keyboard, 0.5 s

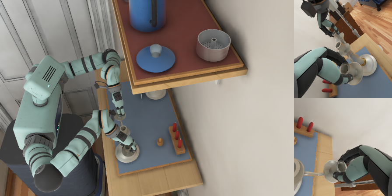R -111 1034 559, 0 100 0, 90 0 -44, 24, tips 13 21 104, 20 58 105, 6 59 105. L -161 1034 752, 0 100 0, -42 0 91, 24, tips 13 -21 104, 20 -58 105, 6 -58 105. Base. Camera 1273, -2 78 63, 100 3 0

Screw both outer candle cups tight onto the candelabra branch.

R> w1 e41 z3 thumb -1 -12 2 index 1 8 1 middle 0 6 1 L> d1 w1 e41 z2 thumb -1 10 2 index 1 -9 2 middle 0 -6 1
